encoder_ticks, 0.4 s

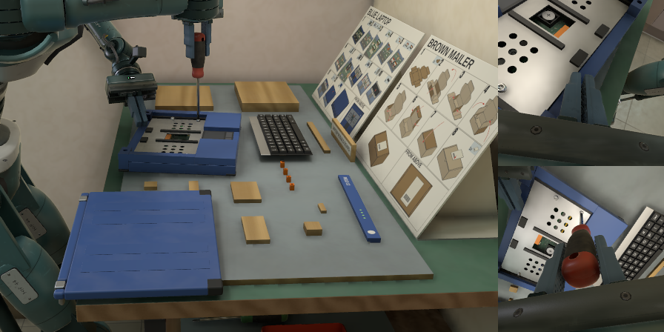R joints 91 -7 -81 75 -91 99 144, 414 120 200, 0 0 -100, 88 48 0, 33. L joints 63 74 -106 133 -84 15 -49, 282 107 49, 14 -82 -56, -99 -16 -1, 3. Torso joints 417. Base. Camera 151 -1304 506, 25 90 -37, 97 -25 3
3089,1965,1124,2900,1013,3172,3683,33,2761,2888,837,3559,1091,2215,1488,3,417,0,0,2048

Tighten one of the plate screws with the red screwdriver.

3096,1964,1126,2897,1019,3176,3871,18,2763,2884,833,3554,1078,2221,1502,7,416,0,0,2048
